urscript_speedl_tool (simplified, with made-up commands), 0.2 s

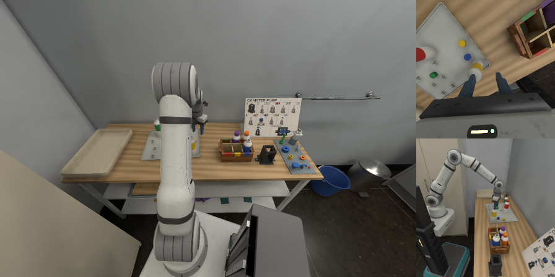R -62 544 648, 0 100 0, 88 0 -47, 46. Base. Head -72 43. Camera 750, 0 68 73, 100 0 0

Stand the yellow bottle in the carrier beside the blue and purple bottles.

speedl(in_tool([-0.082, -0.125, 0.000, -0.03, 0.01, -0.04]), a=5)
rq_move(147)
set_base([0.000, 0.000, 0.00])
set_head([0.00, 0.00])
